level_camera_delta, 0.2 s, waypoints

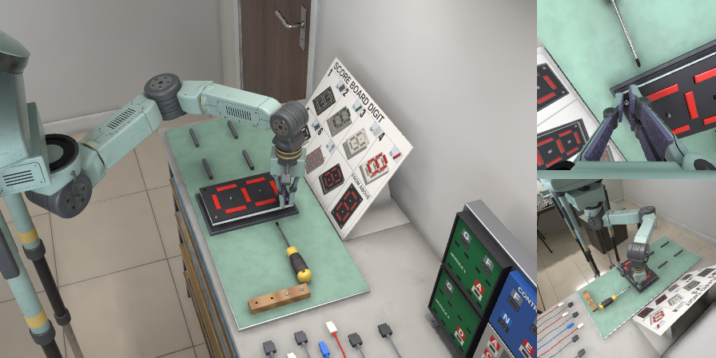R 51 1049 1087, 0 100 0, -99 0 11, 8. Base. Camera 1115, 0 67 74, 100 0 0

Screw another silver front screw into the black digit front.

R497500501500548500510 B500500500
